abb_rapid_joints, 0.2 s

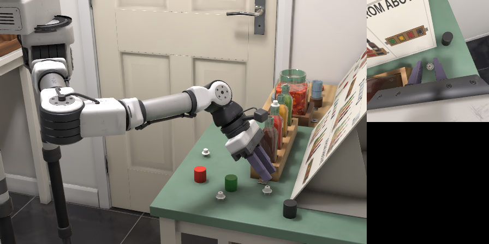R joints 67 87 -94 112 -127 68 64, 825 -117 62, 59 -12 -80, -20 -98 0, 28. Torso joints 580. Base. Camera 892 -1272 712, -21 89 -41, 98 22 -3
MoveAbsJ [67.2,87.2,-94.2,111.7,-127.1,67.8,64.0], vmax, fine, tool0;
g_MoveTo 27.8;
Set_torso [580.4];
Set_base [0.0,0.0,0.0];

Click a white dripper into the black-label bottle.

MoveAbsJ [67.2,86.7,-94.8,111.5,-127.8,67.5,64.2], vmax, fine, tool0;
